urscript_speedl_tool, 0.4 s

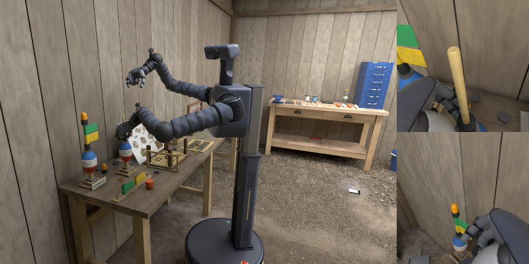R -340 133 1285, 4 76 -64, -100 0 -5, 33, tips 15 14 124, 15 79 125, 7 44 74, -10 40 66, -21 39 60. L -424 435 1309, -14 87 48, 96 -1 29, 18, tips 16 -29 124, 24 -62 125, 5 -63 124, -10 -40 63, -21 -39 56. Base. Camera 1428, 1 29 96, 100 -2 0

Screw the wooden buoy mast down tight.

speedl(in_tool([0.000, 0.000, 0.000, 0.00, 0.00, 0.00]), a=5) # right
rq_move(168) # right
set_thumb([0.000, 0.000, 0.000]) # right
set_index([0.000, 0.000, 0.000]) # right
set_middle([0.000, 0.000, 0.000]) # right
set_ring([0.000, 0.000, 0.000]) # right
set_little([0.000, 0.000, 0.000]) # right
speedl(in_tool([-0.001, -0.004, 0.001, -0.66, -0.01, 1.17]), a=5) # left
rq_move(245) # left
set_thumb([0.000, 0.000, 0.000]) # left
set_index([0.000, 0.000, 0.000]) # left
set_middle([0.000, 0.000, 0.000]) # left
set_ring([0.000, 0.000, -0.006]) # left
set_little([-0.001, 0.001, -0.004]) # left
set_base([0.000, 0.000, 0.000])
